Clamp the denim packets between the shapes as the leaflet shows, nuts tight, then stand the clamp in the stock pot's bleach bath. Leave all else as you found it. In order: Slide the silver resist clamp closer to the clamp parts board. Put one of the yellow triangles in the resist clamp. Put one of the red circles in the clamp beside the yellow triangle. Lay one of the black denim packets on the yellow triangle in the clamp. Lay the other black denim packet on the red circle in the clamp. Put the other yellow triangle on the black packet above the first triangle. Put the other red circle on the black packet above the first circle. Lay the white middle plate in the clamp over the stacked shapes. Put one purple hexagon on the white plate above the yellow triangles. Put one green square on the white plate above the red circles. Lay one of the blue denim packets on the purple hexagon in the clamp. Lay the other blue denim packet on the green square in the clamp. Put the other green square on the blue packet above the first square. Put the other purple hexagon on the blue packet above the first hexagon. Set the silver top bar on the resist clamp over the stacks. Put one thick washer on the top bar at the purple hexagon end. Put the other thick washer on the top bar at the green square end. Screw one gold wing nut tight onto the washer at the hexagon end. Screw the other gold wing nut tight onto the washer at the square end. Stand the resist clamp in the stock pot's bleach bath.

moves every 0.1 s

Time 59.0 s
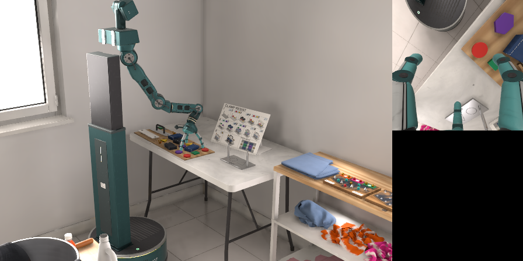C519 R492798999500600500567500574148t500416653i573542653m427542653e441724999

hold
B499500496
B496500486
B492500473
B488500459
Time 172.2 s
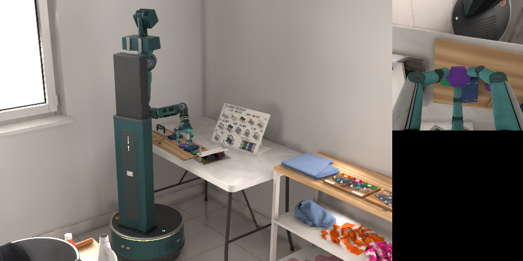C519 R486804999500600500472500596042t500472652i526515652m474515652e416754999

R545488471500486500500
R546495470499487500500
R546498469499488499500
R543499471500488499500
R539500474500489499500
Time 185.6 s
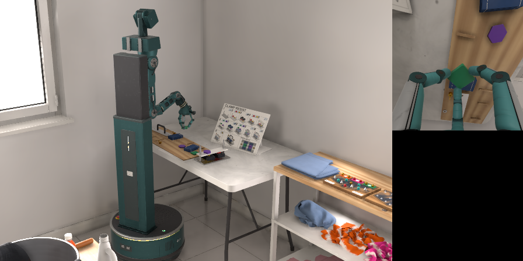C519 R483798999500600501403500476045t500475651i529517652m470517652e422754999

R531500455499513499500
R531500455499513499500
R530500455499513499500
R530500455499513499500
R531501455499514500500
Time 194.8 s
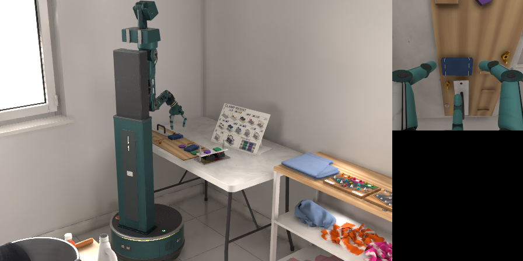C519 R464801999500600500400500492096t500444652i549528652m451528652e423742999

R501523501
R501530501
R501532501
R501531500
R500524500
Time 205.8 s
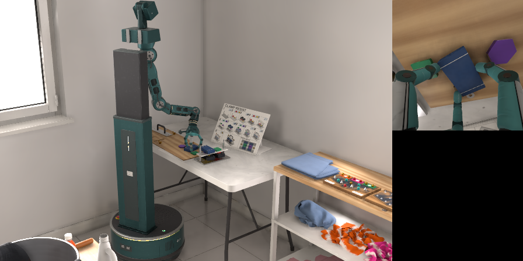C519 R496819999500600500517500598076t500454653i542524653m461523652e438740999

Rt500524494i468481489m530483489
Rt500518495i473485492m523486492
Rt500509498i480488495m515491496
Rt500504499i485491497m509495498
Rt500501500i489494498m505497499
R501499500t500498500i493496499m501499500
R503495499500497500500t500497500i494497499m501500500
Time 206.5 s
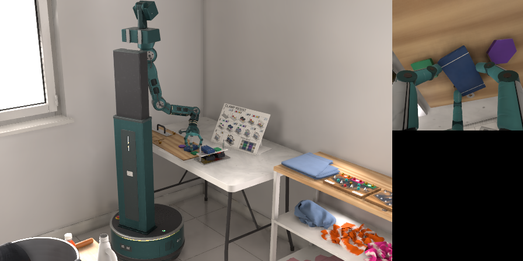C519 R496819999500600500517500599074t500456652i542525652m463522652e438740999

R505490497500494500500i495497499m499501500
R508483494500489500500m501500500
R511476491500486500500t500502500i491495499m505497499
R513473490500483500500t500506499i487493498m509495498
R513472490500482500500i486492498m510494498
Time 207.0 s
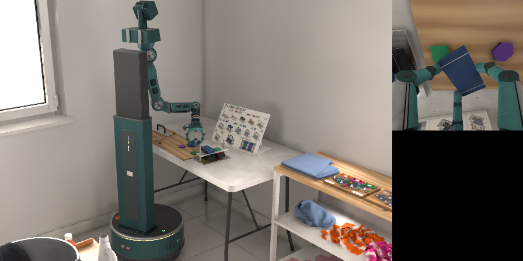C519 R502808999500600500492500600073t500457652i542524652m463521652e436740999

R514471490500482500500t500504500i487493498m508496499
R515471490500481500500t500502500i490494499m505497499
R516475489500481500500t500499500i492495499m502499500
R518479488500482500500t500498500i494496499m501500500
R520484486499482499500t500498500i495497499m499500500
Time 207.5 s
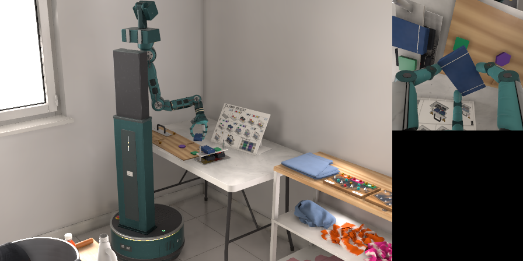C519 R511794999500600501459500591075t500455652i543525652m462522652e437740999

R522489484499482499500i494496500m501499500
R525494482500482500500t500503500i490494499m505497499
R527497481500482500500t500505499i487493498m508495498
R527500480500481500500
R527502481500481499500t500503500i489493498m506497499
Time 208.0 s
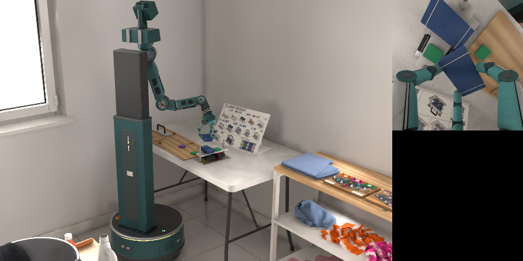C519 R525792999500600500430499572073t500457651i542524652m463521652e446739999

R527504481500482499500t500501500i491495499m503498500
R526505481500482499500t500499500i493496499m502499500
R525506482500483499500t500499500i494497499m501500500
R522506484499485499500t500498500
R516504488499489500500t500501500i492496499m502499500
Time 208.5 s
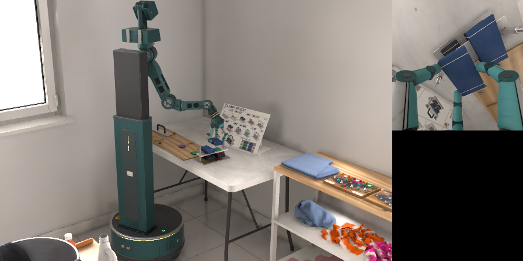C519 R538795999500600500412500547075t500455652i543525652m462522652e456735999

R511503492500492500500t500503500i490494499m505497499
R505501496500496499500t500504500i488493499m507496499
Rm506496499
R499500500t500501500i491495499m504498500
R500500500t500499500i493496499m502499500
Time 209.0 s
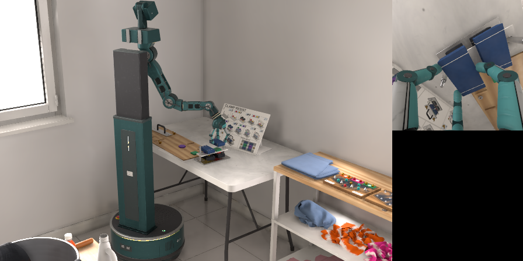C519 R540796999501600500409501543074t500456652i542524653m463521652e459733999

Rt500498500i494497499m501500500
R501501500t500497500i496498499m499501500
R500508502500500501500t500498500i495497499
R500516503t500501500i492495499m503498499
R500519503t500505499i488493498m508496498
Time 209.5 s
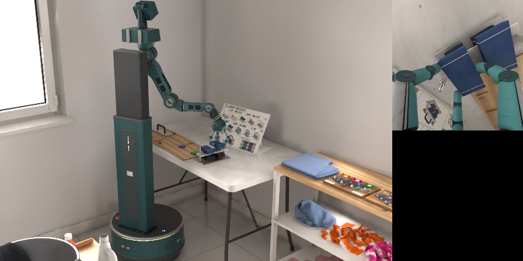C519 R540801999500600500410500543075t500455652i542524652m462522652e460733999

R500516501t500508499i484491498m511494498
R500509500i485492497
R500503500t500505499i487493498m507496499
Rt500502500i490494499m504498500
Rt500499500i493496499m502499500
Ri494496499m501500500
Rt500498500i496498500m499501500
Rt500494500i501500500m494503500
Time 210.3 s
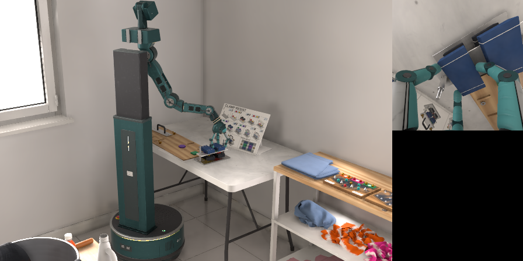C519 R540804999500600500410500543075t500455652i542525653m462522652e461733999

Rt500492500i504502500m491505500
Rt500492500m491505500
Ri504502500
Ri502501500m498501500
hold
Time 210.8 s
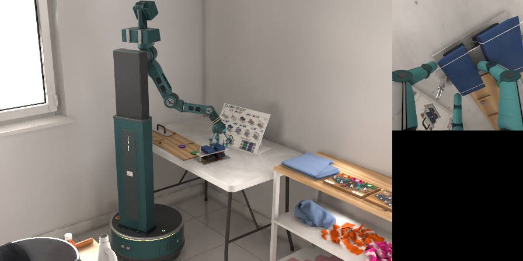C519 R540804999500600500410500543091t500446652i547527653m453527652e461733999

R500499500
R500492500
R500484500
R500482500
R499484500500500500500
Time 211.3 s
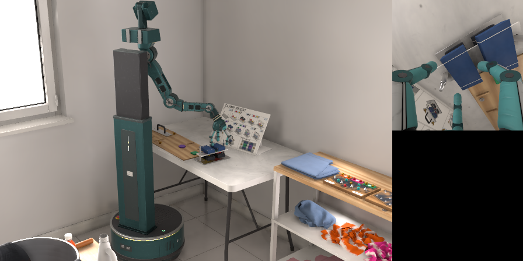C519 R540799999500600500410500543091t500446652i547527653m453527652e460733999

R499490500
hold
hold
hold
R491499503t500506500i495497500m505497500
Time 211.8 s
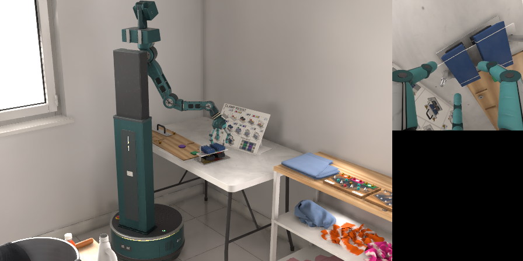C519 R540796999500600500410500543091t500446652i547527653m453527652e459733999

R481499507t500512500i490494500m510494500
R468499511t500512500i490494500m510494500
R459499513t500503500i496498500m504497500
R453501515t500511498i486492497m514492497
R453504515t500501500i499499500m501499500
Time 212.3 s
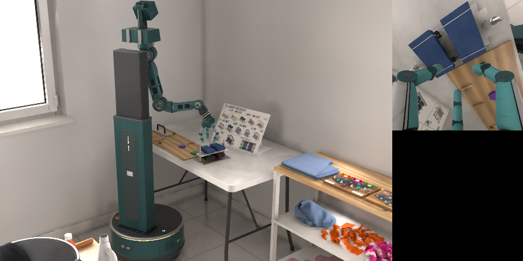C519 R520796999501600500410501543060t500460651i533519652m467519651e441740999

R458512514t500510498i488493497m512493497
R464521512t500497501i504502501m496502501
R470529510t500498501
R474532509
R480528507
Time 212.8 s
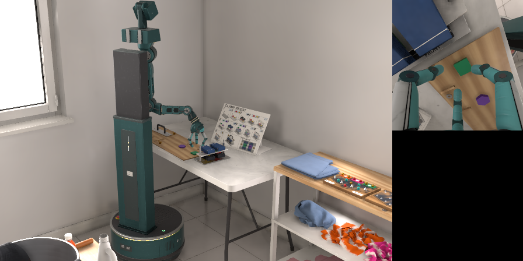C519 R502809999500600500410500543064t500460652i535520652m466520652e422742999

R487519504
R494509502
R498503501
hold
hold
R502509500
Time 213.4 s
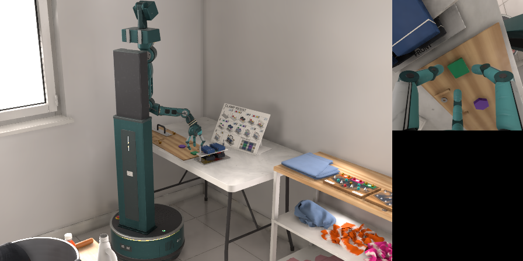C519 R500813999500600500410500543064t500460652i535520652m465520652e419741999

R503518501500499500500
R502521501
R501519500
R500511500
R500503500
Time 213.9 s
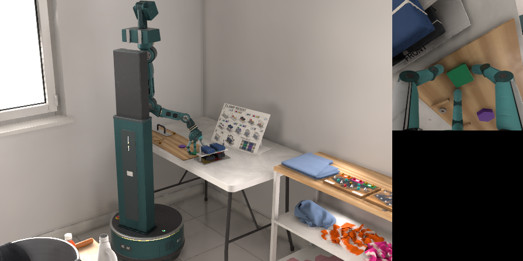C519 R501822999500600500409500542064t500459652i535520652m465520652e423742999

hold
hold
Rt500505500i496498500m504498500
hold
Rt500505500i496498500
Rt500505500i496498500m504498500
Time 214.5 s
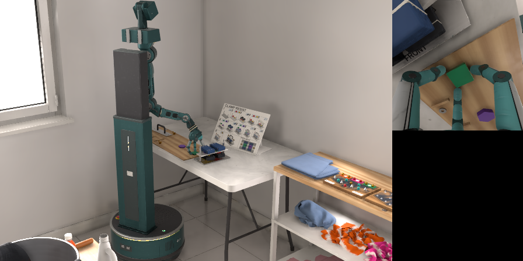C519 R501822999500600500409500542056t500464652i532518652m468518652e423742999

Rt500505500i496498500m504498500
Rt500505500i496498500
Rt500500501i499499500m500500501
Rt500503499i495497499m504498499
Rt500507497i491495497m509495497
Rt500511496i487493495m513492495
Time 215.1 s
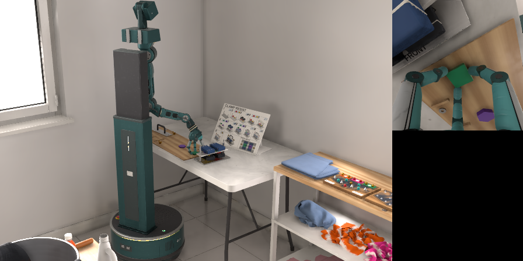C519 R501822999500600500409500542048t500469652i528516652m471517652e423742999

hold
Rt500509497
hold
Ri489494497
hold
R502495499
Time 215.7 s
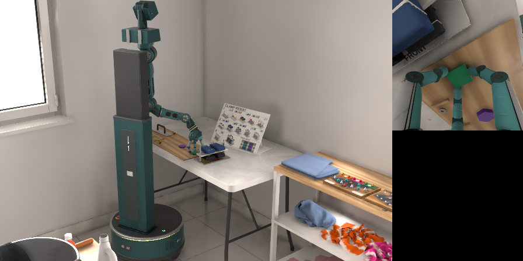C519 R501822999500600500409500542047t500469652i528516652m471516652e423742999

R505487498
R509477496
R514467494
R517460493
R519457492
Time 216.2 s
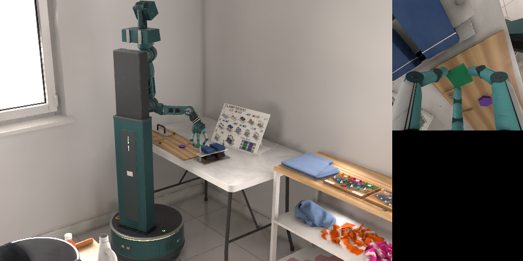C519 R507805999500600500409500542047t500469652i528516652m471516652e425742999

R521461491
R524471490
R530482487500501500500
R537492484
R541496483
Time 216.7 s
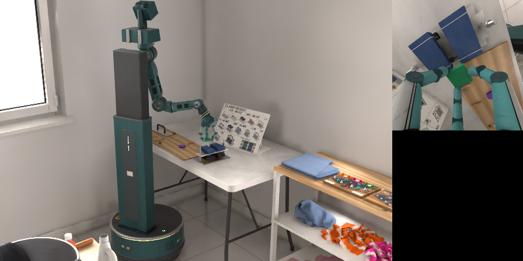C519 R524794999500600500410500543047t500469652i528516652m471516652e440740999

R542497483
R536497485
R526497489
R514497494
R505498498
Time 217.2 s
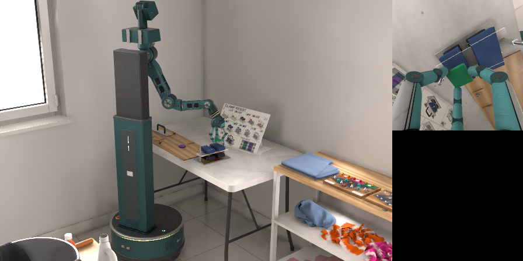C519 R538793999500600500410500543047t500469652i528516652m471516652e457734999

hold
hold
R500510501
R500518502
R500520502500501500500
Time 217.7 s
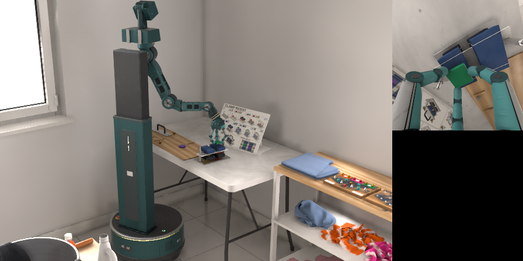C519 R538798999500600500410500543047t500469652i528516652m471516652e458734999

R500516501
R500509500
R500503500
hold
Ri489495496m511492496
Rt500507498i492496497m509494497
Rt500502499i497499499m503498499
Rt500499500i501500500m499500500
Rt500499500m499501500
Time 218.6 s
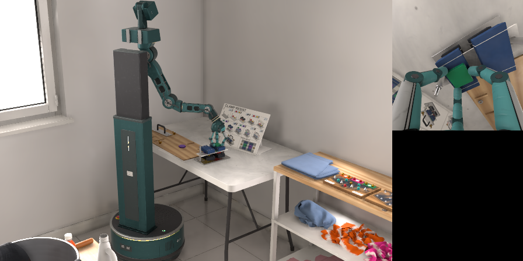C519 R538801999500600500410500543050t500468652i529517652m470517652e458734999

Rt500498500i501501500m498501500
Rt500498500i502501500m498501500
Rt500494500i505503500m496502500
hold
Ri503502500m498501500
hold
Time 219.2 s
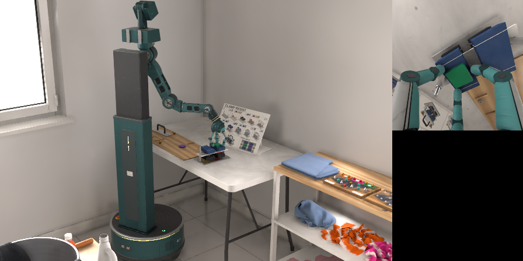C519 R538801999500600500410500543061t500461652i534520652m466519652e458734999

hold
hold
R496492504500503500500t500502500i498499500m502499500
R490484508500506500500t500506499i492495498m508495498
R483475512500509500500t500502500i497498500m503498500
R479467516500512500500t500499500i501500500m499501500
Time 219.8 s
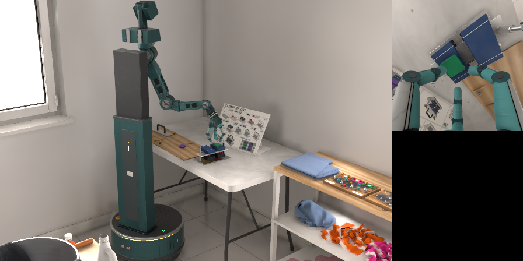C519 R533793999501600500415501553052t500465652i529517652m471517651e453736999

R475461519500515501500m496502501
R472459521500516501500
R469463524500517501500
R466469527500517501500
R461478530500517501500
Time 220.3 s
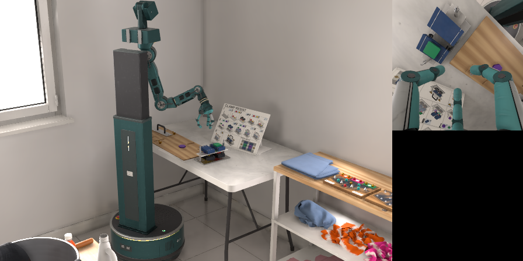C519 R517774999502600499435501576058t500462652i532519652m468519652e443739999

R458487532500518501500
R457497533501518501500
R458507532501517501500
R461519530500517501500
R465529527500518501500
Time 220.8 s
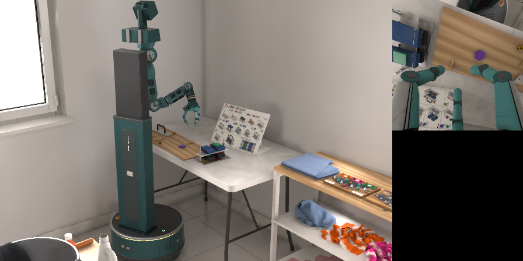C519 R495777999502600499463501593059t500462652i532519652m468519652e429741999

R470538523501518501500
R475544519501517501500
R478547517500516501500
R479547516500516501500
R481544515501515500500
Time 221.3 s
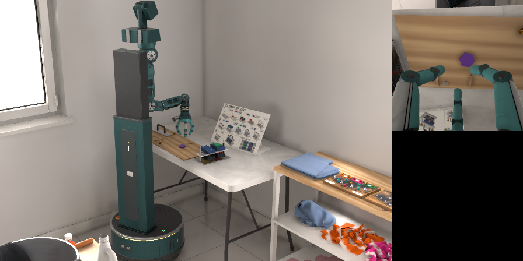C519 R482798999500600499490501599059t500462652i532519652m467519652e422742999

R483539513501513500500
R487530510501510500500
R491520507501507500500
R496510504500504500500
hold
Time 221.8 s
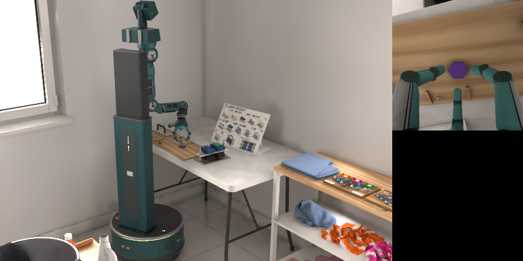C519 R476813999500600499507501600059t500462652i532519652m467519652e423742999

hold
hold
R501509500501500500500
R501518501
R501520501
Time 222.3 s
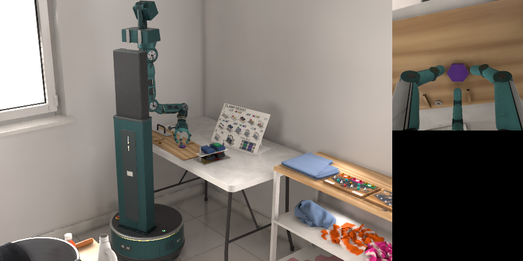C519 R476818999500600500507500600059t500462652i532519652m467519652e424742999

R501518501
R500511500
hold
hold
hold
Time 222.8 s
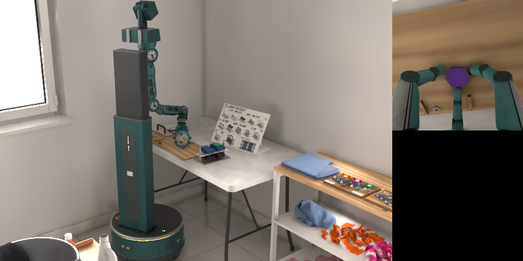C519 R476822999500600500507500600059t500462652i532519652m467519652e426742999

Rt500502500i498499500m502499500
Rt500504500i496498500m504498500
hold
Rt500504500i497498500m504498500
Rt500504500i497498500m504498500
Rt500504500i497498500
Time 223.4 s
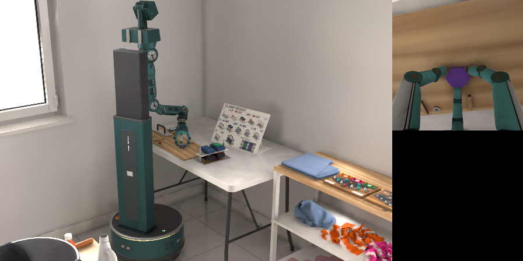C519 R476822999500600500507500600048t500468652i528516652m472516652e426742999

Rt500504500i497498500m504498500
Rt500504500i497498500m504498500
Rt500501500i498499500m502499500
Rt500504498i493496497m507496497
Rt500508497i489493495m511494495
Rt500509497i488493495m512493495
hold
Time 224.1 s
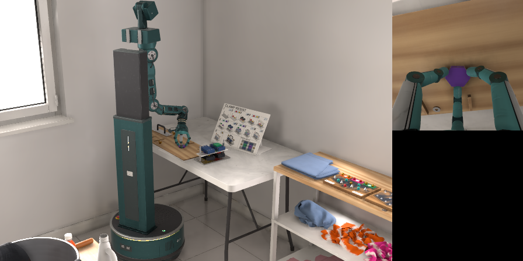C519 R476822999500600500507500600042t500471652i526515651m475514652e425742999

hold
R504494495500501500500
R508486490500502500500
R512478483500503500500
R516471478500505500500
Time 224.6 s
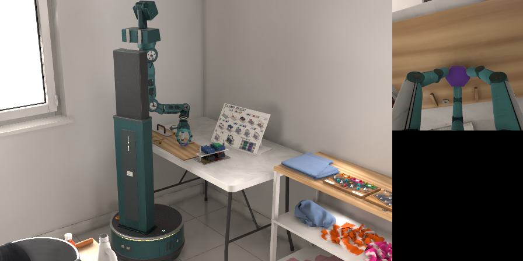C519 R480816999500600500510500600042t500471652i526515651m475514652e425742999

R519467473500506500500
R521466471500506500500
R524470467499507500500
R527476463499507500500
R529484460499507500500
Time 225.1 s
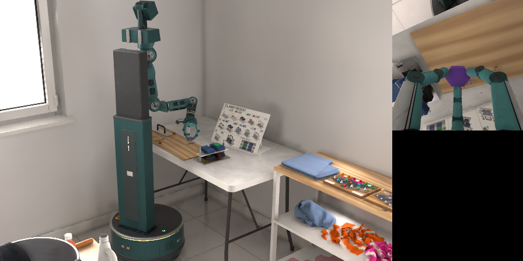C519 R493799999500600501523499597042t500471652i526515651m475514652e431741999

R530492459499506500500
R530496458499506500500
R530496458499507500500
R530495458499507500500
R530494459499506499500
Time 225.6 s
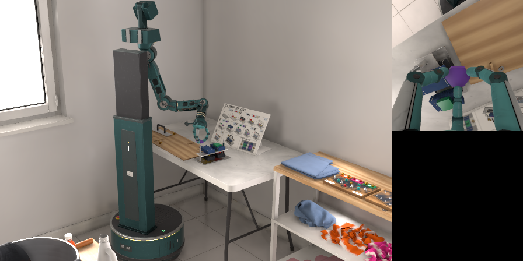C519 R510796999500600500535500594042t500471652i526515651m475514652e449738999

R528493462499505499500
R524492467499505500500
R518493475500504500500
R512495484500503499500
R506497492
